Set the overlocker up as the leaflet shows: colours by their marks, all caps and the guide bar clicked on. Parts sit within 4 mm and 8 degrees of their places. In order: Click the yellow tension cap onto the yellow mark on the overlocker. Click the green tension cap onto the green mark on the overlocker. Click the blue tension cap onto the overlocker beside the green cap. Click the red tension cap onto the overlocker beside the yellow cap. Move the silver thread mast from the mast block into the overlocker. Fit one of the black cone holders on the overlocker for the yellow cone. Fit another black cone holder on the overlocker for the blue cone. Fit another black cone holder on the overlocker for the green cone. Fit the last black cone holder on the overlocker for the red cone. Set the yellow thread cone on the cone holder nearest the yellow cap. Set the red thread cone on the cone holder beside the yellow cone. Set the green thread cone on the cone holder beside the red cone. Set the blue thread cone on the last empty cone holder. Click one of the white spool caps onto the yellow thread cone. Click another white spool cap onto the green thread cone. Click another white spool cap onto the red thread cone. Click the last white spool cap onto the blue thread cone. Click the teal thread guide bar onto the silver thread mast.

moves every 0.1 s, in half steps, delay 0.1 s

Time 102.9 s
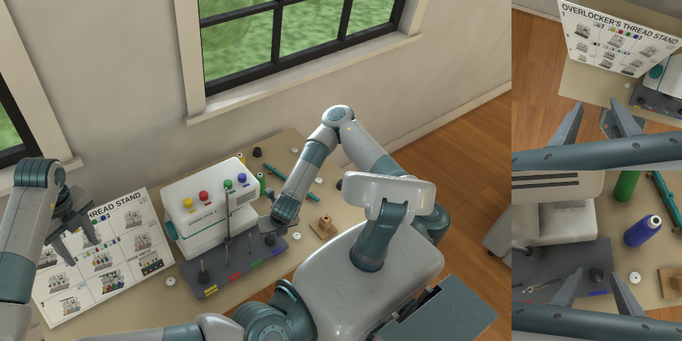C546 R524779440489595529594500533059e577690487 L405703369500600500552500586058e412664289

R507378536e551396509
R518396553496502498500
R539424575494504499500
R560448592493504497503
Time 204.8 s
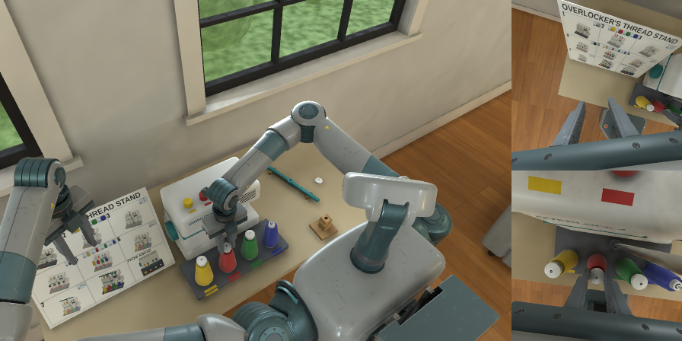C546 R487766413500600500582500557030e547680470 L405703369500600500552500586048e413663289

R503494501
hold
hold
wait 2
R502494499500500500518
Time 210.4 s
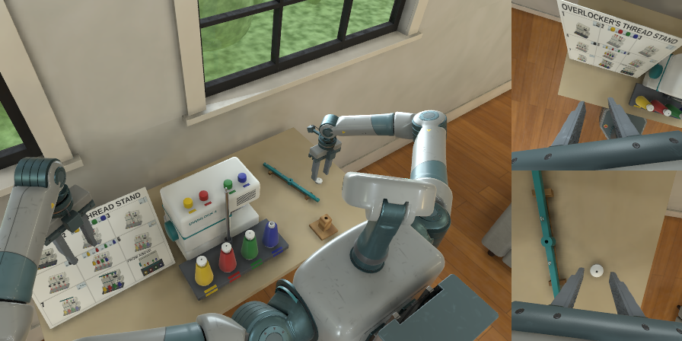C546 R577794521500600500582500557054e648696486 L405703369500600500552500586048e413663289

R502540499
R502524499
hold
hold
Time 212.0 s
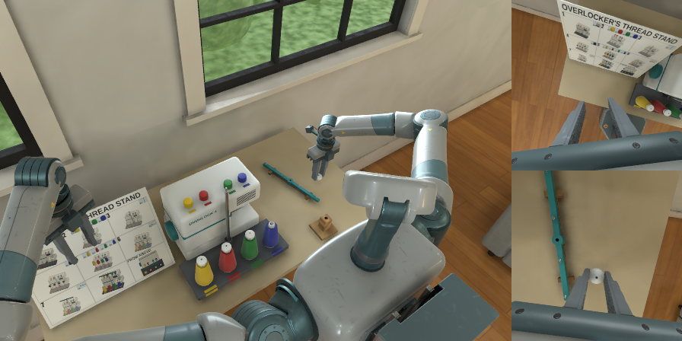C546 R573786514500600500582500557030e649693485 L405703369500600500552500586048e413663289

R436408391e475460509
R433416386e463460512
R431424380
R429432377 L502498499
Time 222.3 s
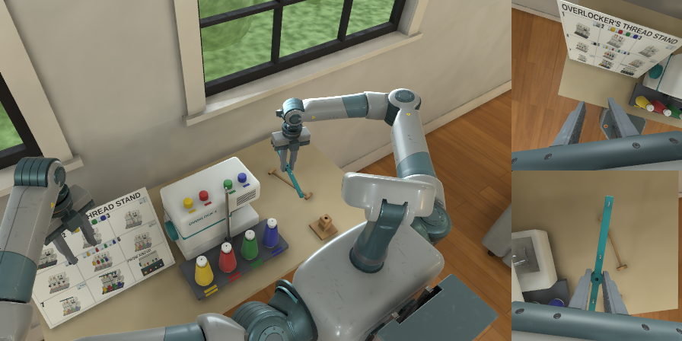C546 R538755494500600500596500527023e623679491 L405703369500600500552500586048e413663289

R470404424498552501500
R469406423498552501500
R467410421497554499500e455436489
R465410420500554500500
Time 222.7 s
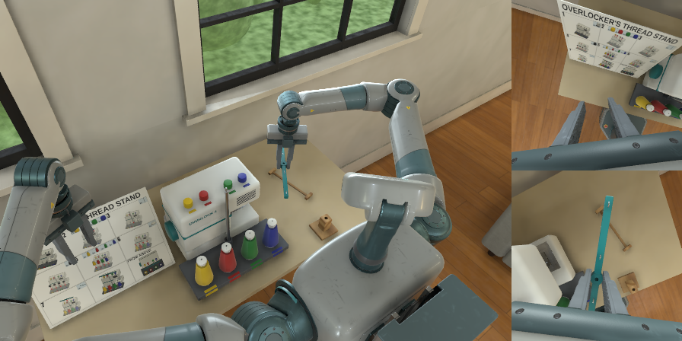C546 R533740482500600501600500499023e618670490 L405703369500600500552500586048e413663289

R462412420500554500500
R458414417500552500500
R454418415498552501500
R449420414498552501500
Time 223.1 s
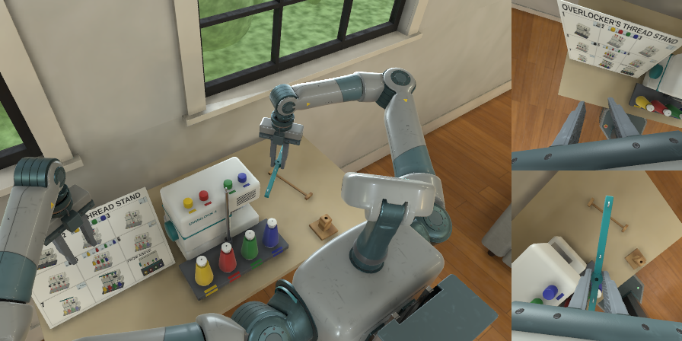C546 R526727470500600501595500470023e610659488 L405703369500600500552500586048e413663289

R442424411498554501500e422430465
R434428407500554500500e413428459
R424438402500554500500e402430452
R414446398500552500500e393436446
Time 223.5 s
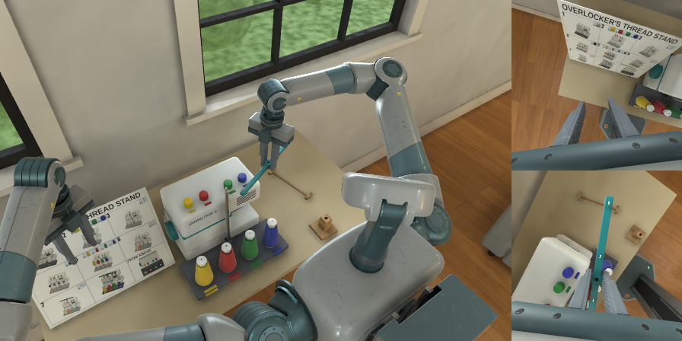C546 R517715456500600500583500444023e598648483 L405703369500600500552500586048e413664289

R407462398498548501500e389448443
R409476404498544501500
R424490420499534503500
R446496442499522503500
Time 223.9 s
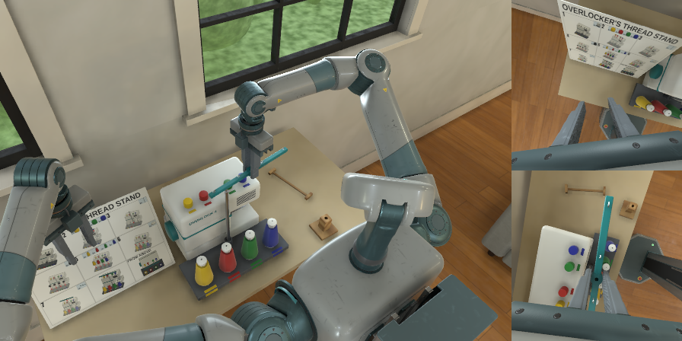C546 R503708441501600500565500424023e581639474 L405703369500600500552500586048e413663289

R469500468499512503500
R487500484
hold
hold
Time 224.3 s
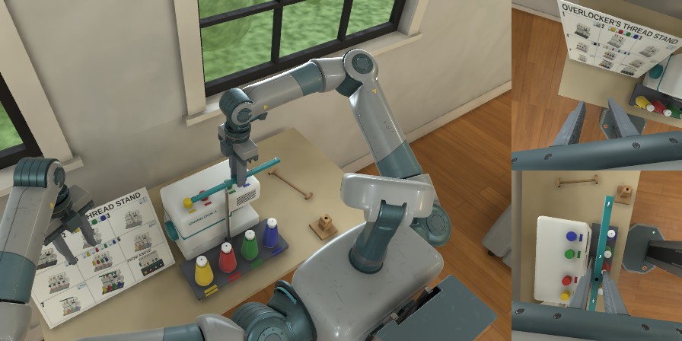C546 R495708433500600500557500418023e573637469 L405703369500600500552500586048e413663289

hold
hold
R492500498
R481502500
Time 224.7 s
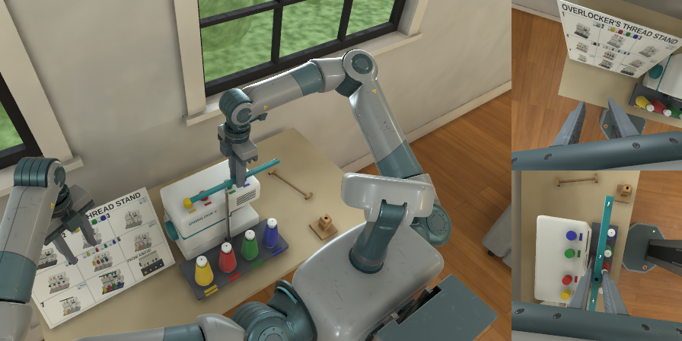C546 R495708433500600500557500418023e573637469 L405703369500600500552500586048e413663289

R467506500
R460510500
R462518501
R471524500
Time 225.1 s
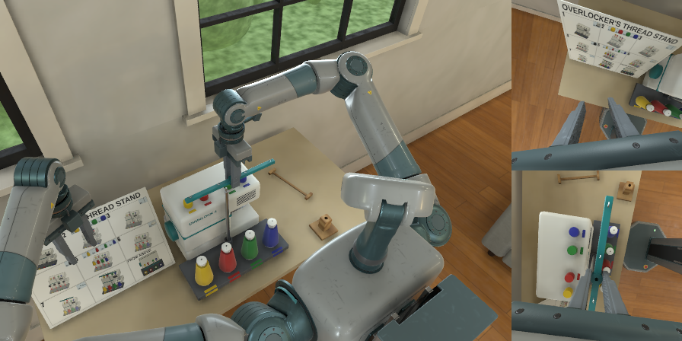C546 R490709433500600500557500418023e567639468 L405703369500600500552500586048e413663289

R486528500
R496530501
R500530500
R502530499
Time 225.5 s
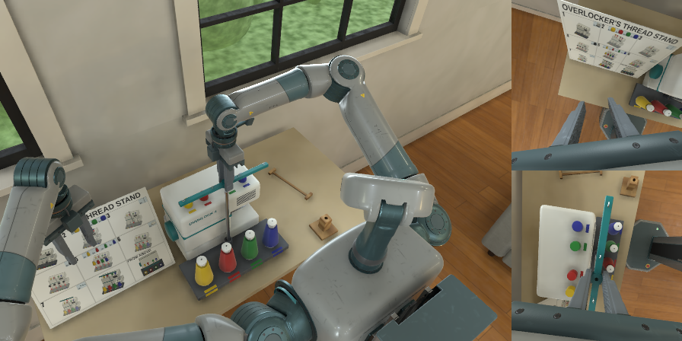C546 R487713433500600500557500418023e565641468 L405703369500600500552500586048e413663289

R503532498
R503532498
R504532499e491512501
R503528501e491512501
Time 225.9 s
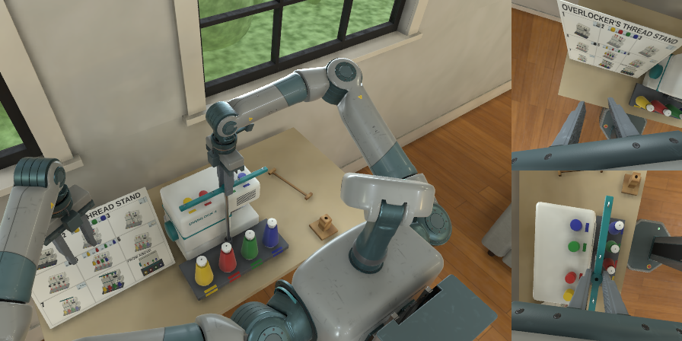C546 R487718433500600500557500418023e564643469 L405703369500600500552500586048e413663289

R503528501
hold
hold
hold
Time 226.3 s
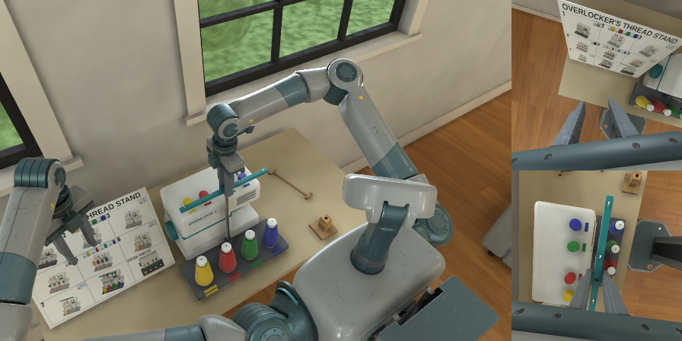C546 R487719433499600500557501418023e564643469 L405703368500600500552500586048e413663289

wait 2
R506518501
R506510501
R506502501
R504496499
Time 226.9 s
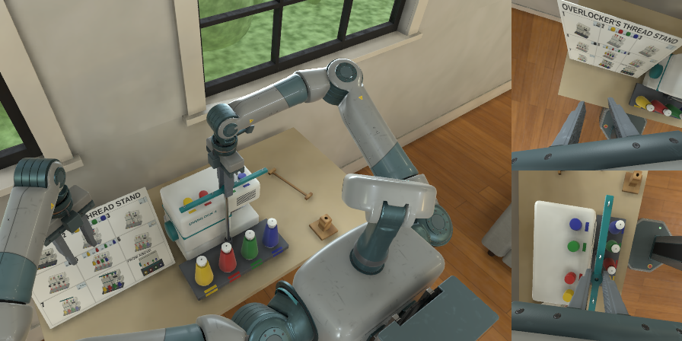C546 R486719433499600500557500418023e564643469 L405703369500600500552500586048e413663289

R504496499
hold
hold
R504496499502500499500
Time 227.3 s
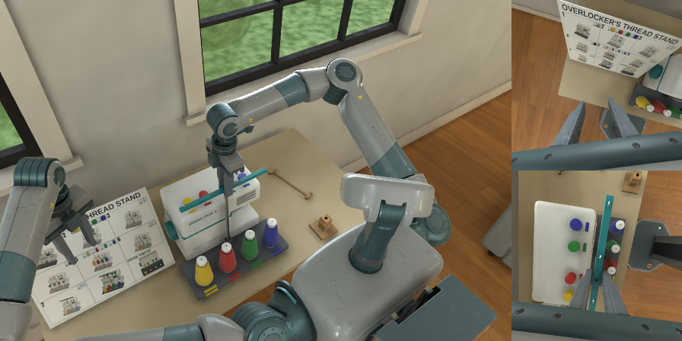C546 R486719433499600500557500418023e565643469 L405703369500600500552500586048e413663289

R504496499
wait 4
R506496501
hold
hold
hold
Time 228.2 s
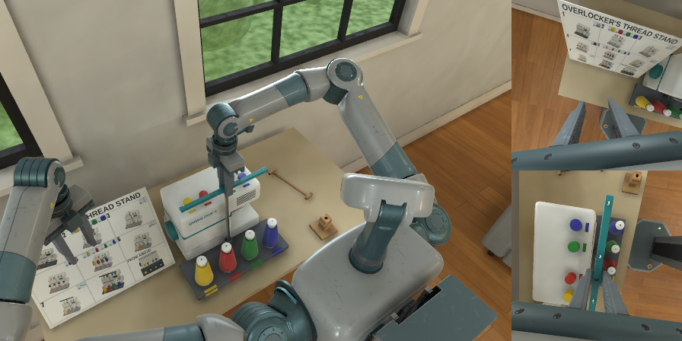C546 R487718434499600500557500418023e565643469 L405703369500600500552500586048e413663289

R504502499
R504504499
hold
R504502499502500499517
hold
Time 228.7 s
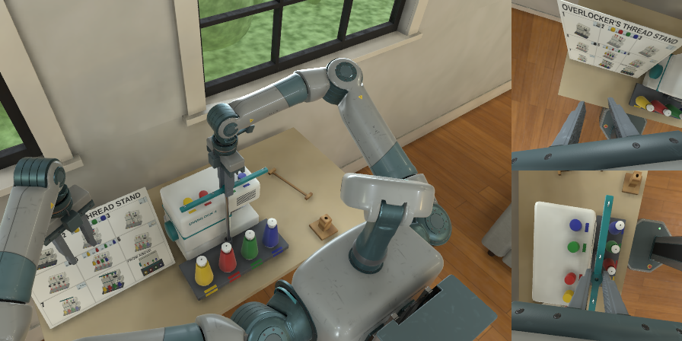C546 R487719434499600500557500418024e565643469 L405703369500600500552500586048e413663289

R504500499
hold
R504496499
R504486499
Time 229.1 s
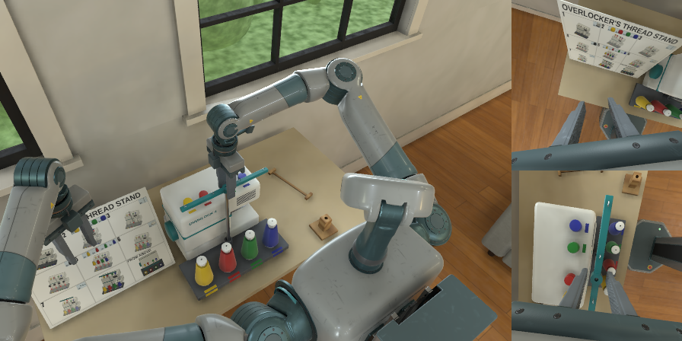C546 R487719434500600500557501418040e564643469 L405703369500600500552500586048e413663289

R504470499
R509442503500500500503
R517418508500500500532
R538408521
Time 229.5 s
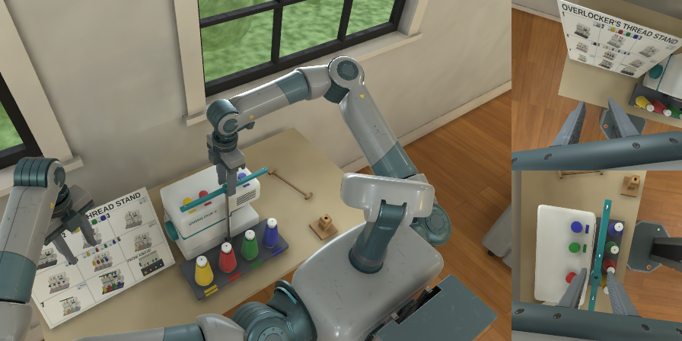C546 R487714434500600501557500418057e565641468 L405703369500600500552500586048e413663289

R562412533500500500519
R589426545e591470522
R609442550e608478530
R619454551e613486531
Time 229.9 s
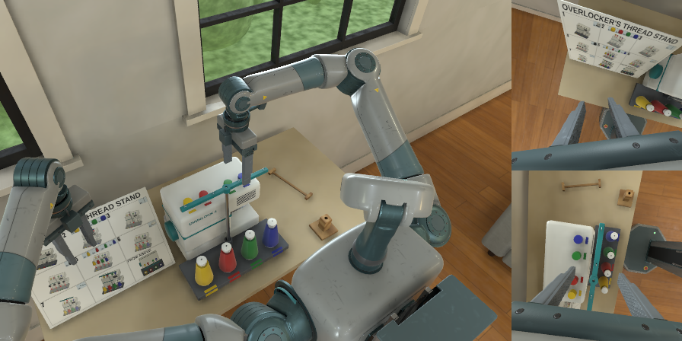C546 R499700440499600501557501418090e579635471 L405703369500600500552500586048e413663289

R614460547e610494529
R592470538e588498521
R566478528e561500513
R540488517499500498500
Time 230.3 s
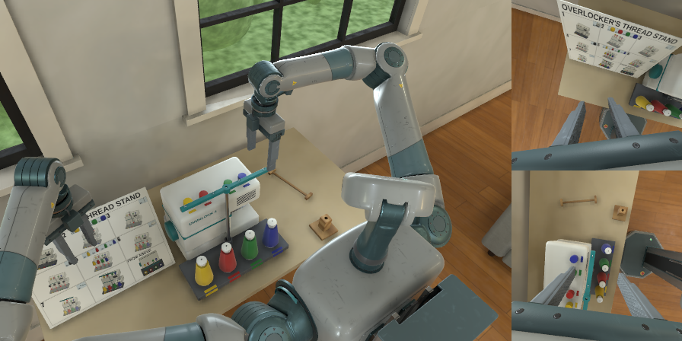C546 R513695447499600500557501418090e593634474 L405703369500600500552500586048e413663289

hold
hold
hold
hold
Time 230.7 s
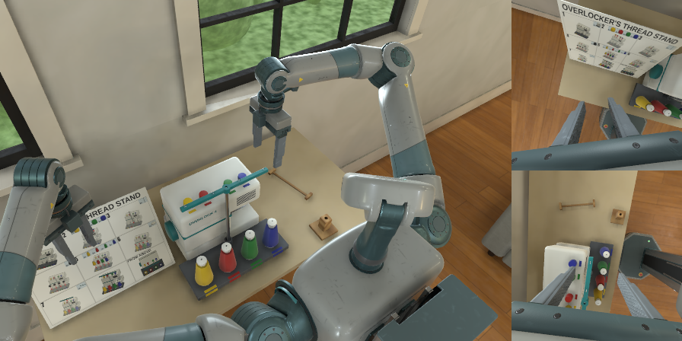C546 R516694448500600500557500418090e597634475 L405703369500600500552500586048e413664289

hold
hold
hold
hold
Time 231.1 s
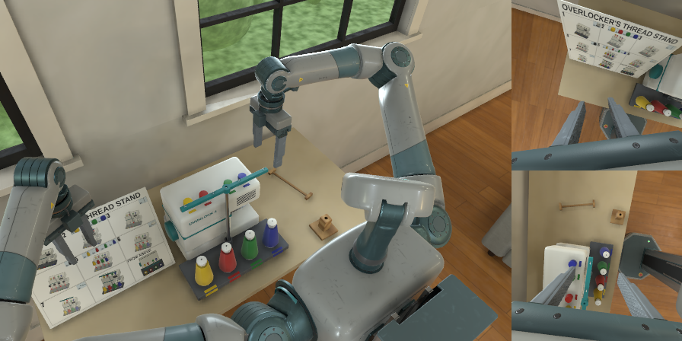C546 R516694448500600500557500418090e597634475 L405703369500600500552500586048e413663289

hold
hold
hold
hold
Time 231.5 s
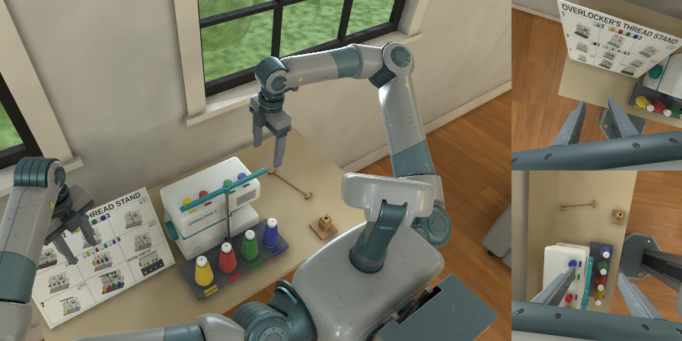C546 R516694448500600500557500418090e597634475 L405703369500600500552500586048e413663289

done
